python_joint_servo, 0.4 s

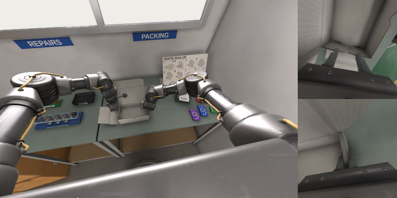R joints 72 11 -109 85 -56 -45 -21, 572 -79 33, 51 0 -86, 0 -100 1, 9. L joints 83 16 -109 81 -68 -4 68, 542 149 81, 1 0 -100, -100 -4 -1, 54. Torso joints 805. Base. Head -10 52. Camera 118 -13 714, 61 -11 -79, -18 -98 0
right.servo_j([1.254, 0.184, -1.903, 1.489, -0.969, -0.782, -0.375])
right.gripper.move(0.009)
left.servo_j([1.444, 0.280, -1.904, 1.418, -1.190, -0.070, 1.183])
left.gripper.move(0.054)
torso.move(0.805)
base.move(0.000, 0.000, 0.000)
head.move(-0.176, 0.909)

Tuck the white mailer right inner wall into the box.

right.servo_j([1.230, 0.182, -1.926, 1.450, -0.902, -0.770, -0.432])
right.gripper.move(0.019)
left.servo_j([1.439, 0.275, -1.907, 1.405, -1.187, -0.065, 1.176])
torso.move(0.803)
base.move(0.000, 0.000, 0.001)
